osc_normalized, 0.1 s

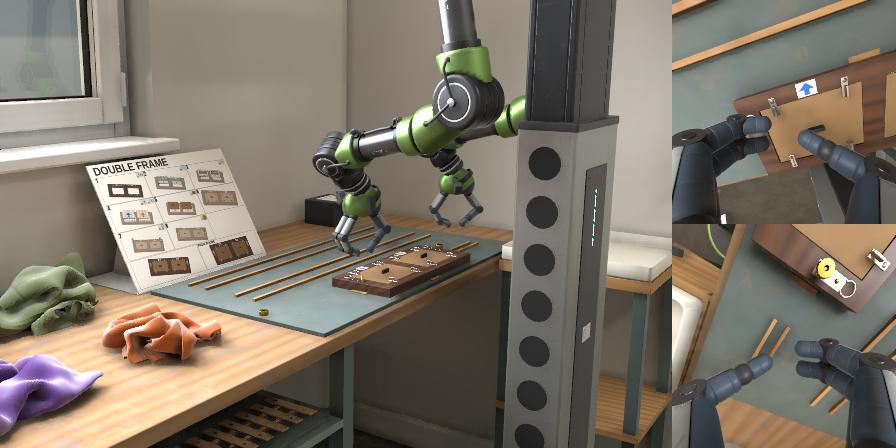R 257 -260 71, 1 0 -100, 81 59 1, 21, tips 0 -20 129, 12 19 130, -12 19 130. L 282 130 76, 0 -1 -100, -38 -93 1, 26, tips 0 22 130, 12 -20 131, -12 -21 131. Base. Camera -673 1575 508, 57 -80 -21, -82 -58 0

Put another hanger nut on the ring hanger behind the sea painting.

[-0.002, 0.046, -0.013, 0.002, -0.002, 0.298, 0.66, 0.000, 0.000, 0.000, 0.000, 0.000, 0.000, 0.000, 0.000, 0.000, 0.018, 0.168, -0.010, -0.001, -0.002, 0.050, 0.59, 0.000, 0.000, 0.000, 0.000, 0.000, 0.000, 0.000, 0.000, 0.000, 0.000, 0.000, 0.000]
